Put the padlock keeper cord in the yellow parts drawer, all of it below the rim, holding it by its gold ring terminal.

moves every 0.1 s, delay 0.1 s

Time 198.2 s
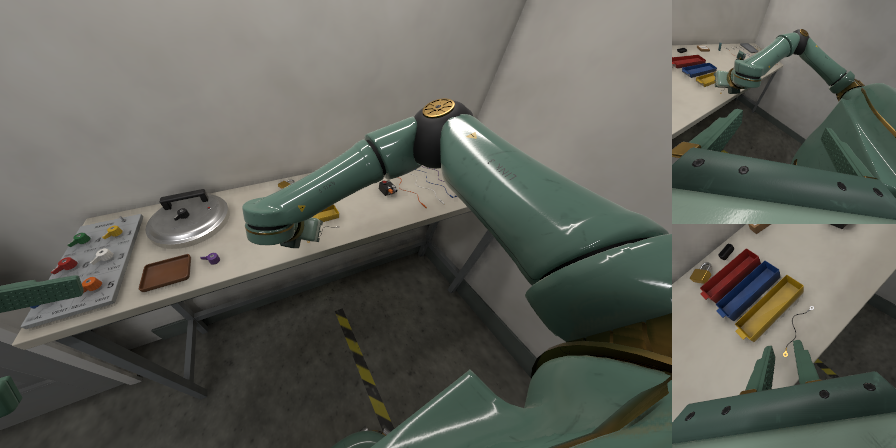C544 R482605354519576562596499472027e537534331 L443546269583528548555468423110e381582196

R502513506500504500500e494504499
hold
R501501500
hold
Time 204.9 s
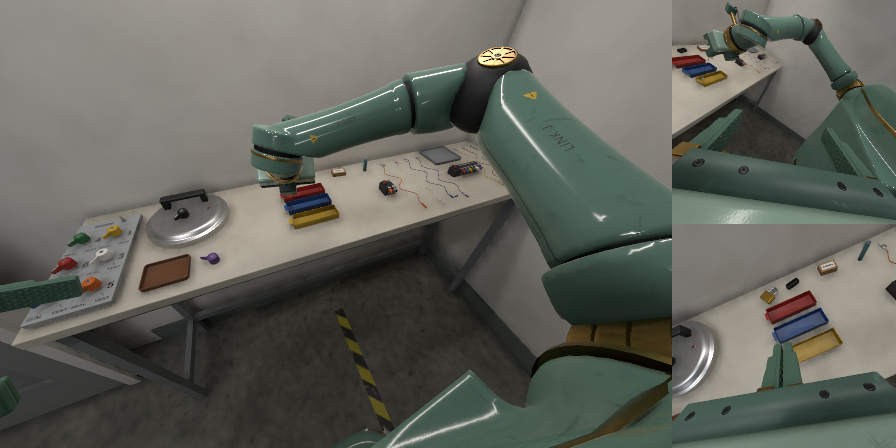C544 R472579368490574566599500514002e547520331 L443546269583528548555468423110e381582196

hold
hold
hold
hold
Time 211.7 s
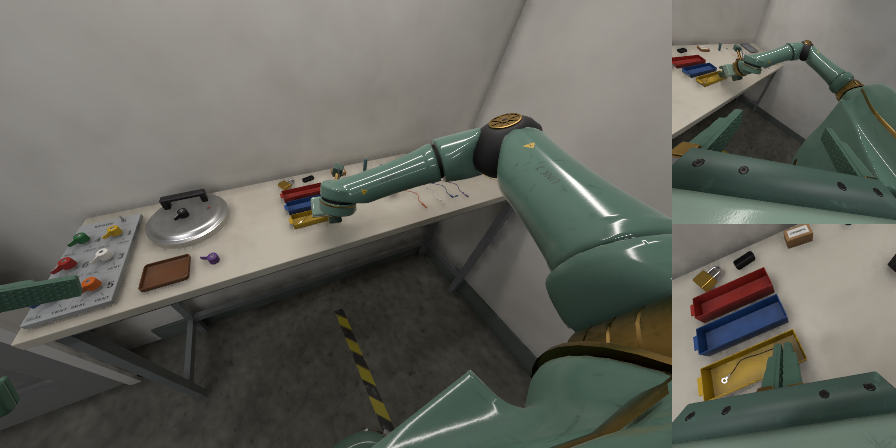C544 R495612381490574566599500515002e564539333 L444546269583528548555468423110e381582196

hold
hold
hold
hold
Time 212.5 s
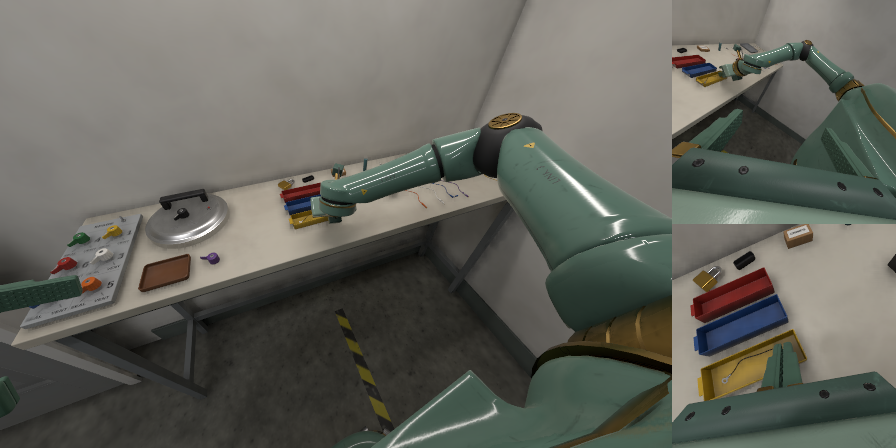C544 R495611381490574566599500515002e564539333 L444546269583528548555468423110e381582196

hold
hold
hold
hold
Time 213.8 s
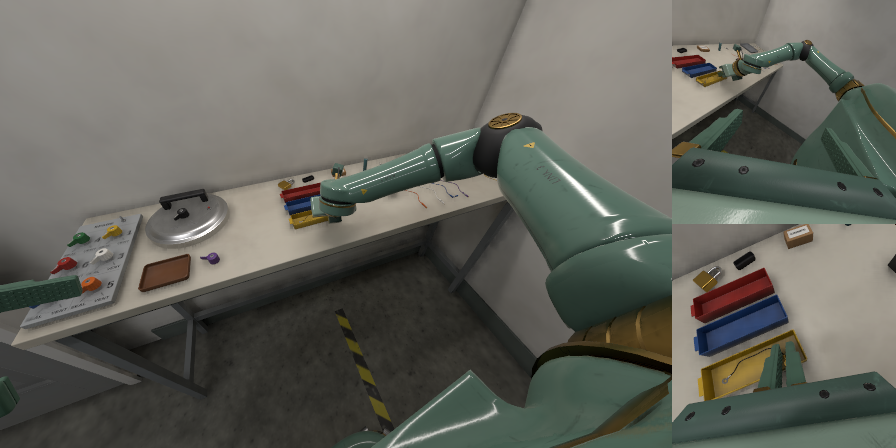C544 R495611381490574566599500515007e564539333 L444546269583528548555468423110e381582196

R500489498
R501480495500500500508e503486499
R502470489e508478497
R504462483500500500534
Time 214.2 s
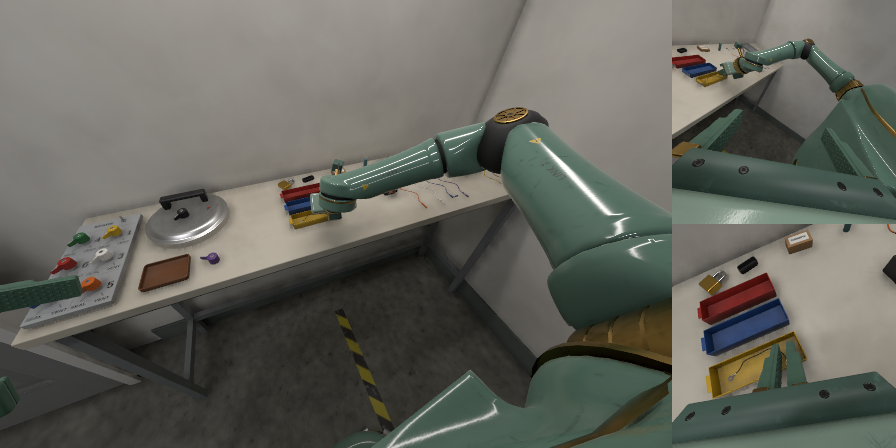C544 R495607380490574566599500515015e565536333 L444546269583528548555468423110e381582196

R505461475
R505465471499501500524
R504470472
R504479478500500499500
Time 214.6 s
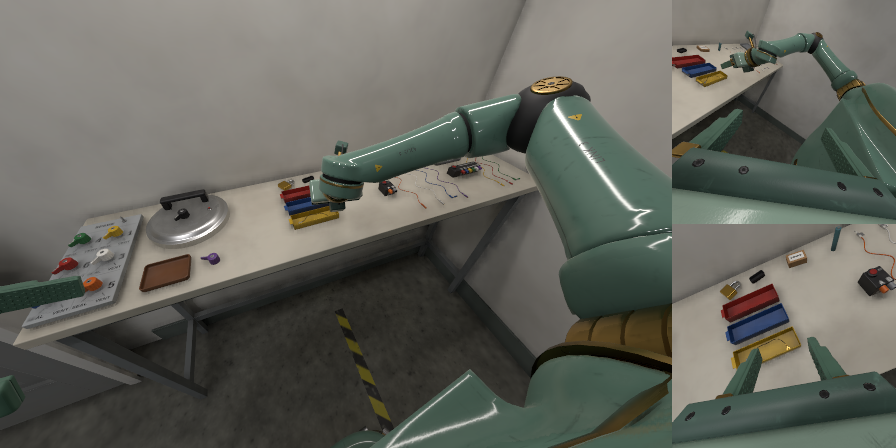C544 R496591370489574566599501515069e570527331 L443546269583528548555468423110e381583196

R502490488
hold
R500500500
hold
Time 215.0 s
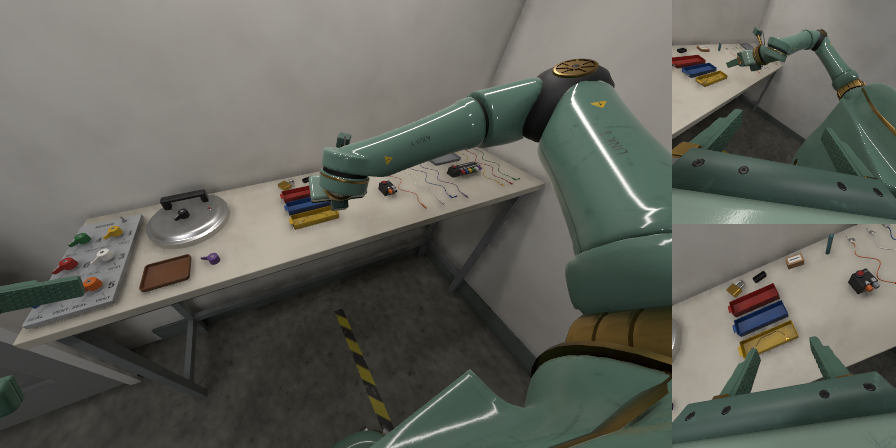C544 R497586364490574566599500515069e572523330 L443546269583528548555468423110e381583196

hold
hold
hold
hold
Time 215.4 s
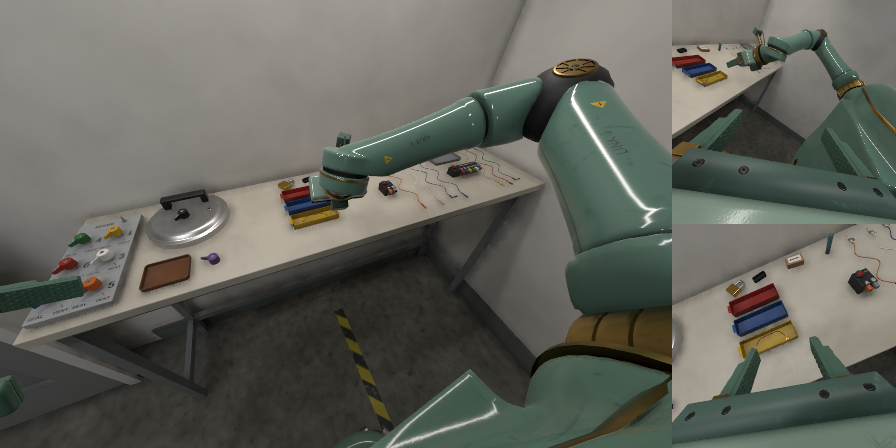C544 R497586364490574566599500515069e572523330 L443546269583528548555468423110e381583196

hold
hold
hold
hold
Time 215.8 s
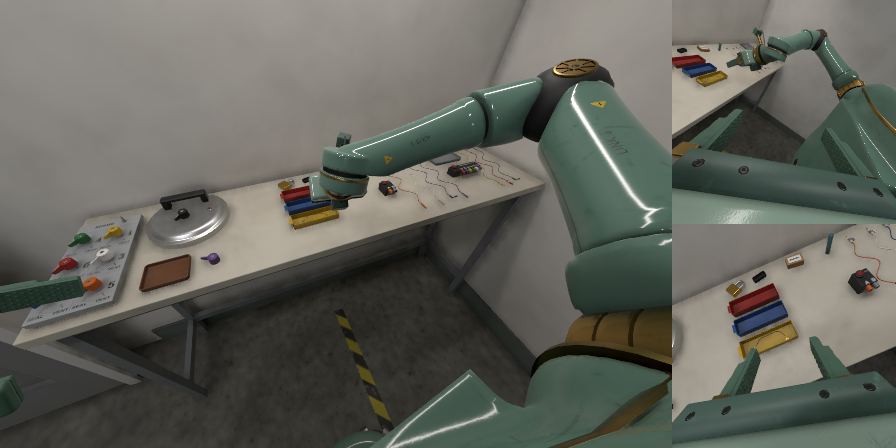C544 R497586364490574566599500515069e572523330 L443546269583528548555468423110e381583196

done
